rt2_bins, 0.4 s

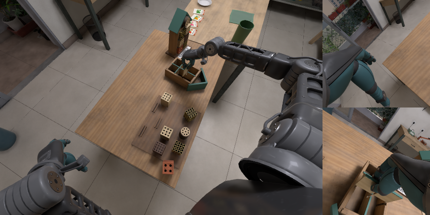R 498 -564 142, 1 1 -100, 99 15 1, 1, tips 15 36 124, 25 53 126, 7 53 125, -10 42 56. L 439 130 318, 0 0 -100, -100 0 0, 96, tips 15 12 123, 21 -106 124, 4 -106 125, -13 -107 122. Base. Camera 202 -43 794, 29 -30 -91, -71 -70 0

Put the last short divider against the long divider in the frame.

0 128 127 124 128 128 128 255 128 128 128 128 128 128 128 128 128 128 128 128 128 128 128 128 128 128 0 128 128 128 128 128 128 128 128 128 128 128 128 128 128 128
